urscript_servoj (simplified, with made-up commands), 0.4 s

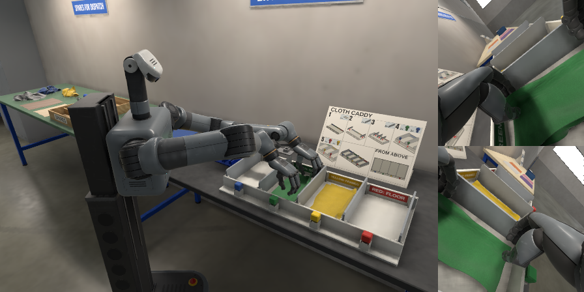R joints 101 28 -104 99 67 -87 133, 586 17 77, 6 -6 -100, 78 -62 8, 24, tips 17 27 124, 25 67 125, 6 68 125, -14 67 121. L joints 45 46 -40 86 66 -49 -4, 711 164 55, 14 -11 -98, -77 62 -18, 34, tips 17 -21 123, 26 -72 125, 6 -71 124, -15 -72 121. Torso joints 600. Base. Camera 339 -951 728, -2 90 -43, 100 1 -4
right: servoj([1.7569, 0.4936, -1.8098, 1.7291, 1.1634, -1.5165, 2.3295])
right: rq_move(190)
right: set_thumb([0.017, 0.027, 0.124])
right: set_index([0.025, 0.067, 0.125])
right: set_middle([0.006, 0.068, 0.125])
right: set_ring([-0.014, 0.067, 0.121])
left: servoj([0.7911, 0.8111, -0.6970, 1.4978, 1.1484, -0.8590, -0.0666])
left: rq_move(165)
left: set_thumb([0.017, -0.021, 0.123])
left: set_index([0.026, -0.072, 0.125])
left: set_middle([0.006, -0.071, 0.124])
left: set_ring([-0.015, -0.072, 0.121])
set_torso([0.600])
set_base([0.000, 0.000, 0.0000])

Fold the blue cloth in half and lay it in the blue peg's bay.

right: servoj([1.8040, 0.5329, -1.7513, 1.7586, 1.2219, -1.5597, 2.2875])
right: rq_move(191)
right: set_thumb([0.017, 0.026, 0.124])
left: servoj([0.8371, 0.8518, -0.6798, 1.5381, 1.1868, -0.8990, -0.0328])
left: rq_move(164)
left: set_index([0.026, -0.072, 0.124])
left: set_ring([-0.014, -0.072, 0.121])
set_base([0.000, 0.000, -0.0001])
